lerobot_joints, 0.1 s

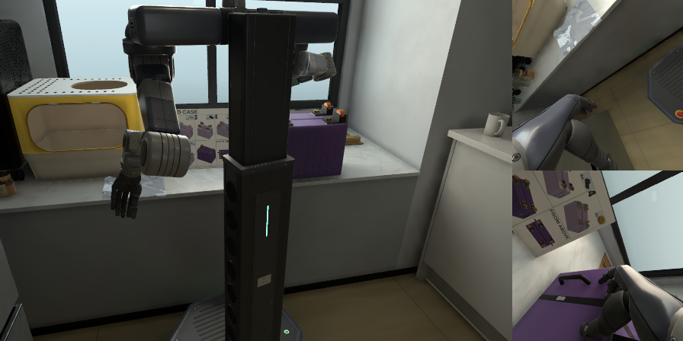R joints 59 78 -117 99 26 -78 68, 481 -372 905, -13 -47 -87, 96 -27 0, 55, tips 17 -1 124, 15 95 125, 7 44 74, -10 40 66, -22 39 60. L joints -13 -57 17 129 0 -63 -1, 127 306 814, -44 26 -86, -90 -4 44, 96, tips 15 12 123, 21 -106 124, 4 -106 125, -13 -107 122, -28 -104 102. Torso joints 638. Base. Camera -862 444 1392, 79 -46 -41, -50 -87 3
{"right_j1.pos": 58.8, "right_j2.pos": 78.4, "right_j3.pos": -116.5, "right_j4.pos": 99.3, "right_j5.pos": 25.7, "right_j6.pos": -77.6, "right_j7.pos": 68.0, "right_grip.pos": 58, "right_thumb_x.pos": 16.5, "right_thumb_y.pos": -1.1, "right_thumb_z.pos": 124.4, "right_index_x.pos": 14.9, "right_index_y.pos": 94.9, "right_index_z.pos": 125.4, "right_middle_x.pos": 6.6, "right_middle_y.pos": 43.8, "right_middle_z.pos": 73.8, "right_ring_x.pos": -9.9, "right_ring_y.pos": 40.3, "right_ring_z.pos": 66.1, "right_little_x.pos": -21.6, "right_little_y.pos": 39.1, "right_little_z.pos": 59.9, "left_j1.pos": -12.9, "left_j2.pos": -57.2, "left_j3.pos": 17.2, "left_j4.pos": 129.1, "left_j5.pos": 0.2, "left_j6.pos": -62.9, "left_j7.pos": -1.4, "left_grip.pos": 100, "left_thumb_x.pos": 15.1, "left_thumb_y.pos": 12.1, "left_thumb_z.pos": 123.1, "left_index_x.pos": 21.1, "left_index_y.pos": -105.7, "left_index_z.pos": 124.2, "left_middle_x.pos": 4.0, "left_middle_y.pos": -106.2, "left_middle_z.pos": 125.3, "left_ring_x.pos": -12.5, "left_ring_y.pos": -106.9, "left_ring_z.pos": 121.6, "left_little_x.pos": -28.1, "left_little_y.pos": -104.4, "left_little_z.pos": 102.2, "t1.pos": 638.3, "forward.pos": 0.0, "left.pos": 0.0, "turn_left.pos": 0.0}

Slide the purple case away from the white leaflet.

{"right_j1.pos": 62.7, "right_j2.pos": 79.9, "right_j3.pos": -117.9, "right_j4.pos": 99.6, "right_j5.pos": 25.6, "right_j6.pos": -74.6, "right_j7.pos": 66.8, "right_grip.pos": 51, "right_thumb_x.pos": 14.5, "right_thumb_y.pos": 4.9, "right_thumb_z.pos": 125.4, "right_index_x.pos": 14.9, "right_index_y.pos": 87.9, "right_index_z.pos": 126.4, "right_middle_x.pos": 6.6, "right_middle_y.pos": 43.9, "right_middle_z.pos": 73.6, "right_ring_x.pos": -10.0, "right_ring_y.pos": 40.3, "right_ring_z.pos": 65.9, "right_little_x.pos": -20.6, "right_little_y.pos": 39.1, "right_little_z.pos": 58.9, "left_j1.pos": -12.8, "left_j2.pos": -57.3, "left_j3.pos": 17.1, "left_j4.pos": 129.3, "left_j5.pos": 0.1, "left_j6.pos": -63.0, "left_j7.pos": -1.4, "left_grip.pos": 100, "left_thumb_x.pos": 15.1, "left_thumb_y.pos": 12.1, "left_thumb_z.pos": 123.1, "left_index_x.pos": 21.1, "left_index_y.pos": -105.7, "left_index_z.pos": 124.2, "left_middle_x.pos": 4.0, "left_middle_y.pos": -106.2, "left_middle_z.pos": 125.3, "left_ring_x.pos": -12.5, "left_ring_y.pos": -106.9, "left_ring_z.pos": 121.6, "left_little_x.pos": -28.1, "left_little_y.pos": -104.4, "left_little_z.pos": 102.2, "t1.pos": 637.9, "forward.pos": 0.0, "left.pos": 0.1, "turn_left.pos": 0.0}
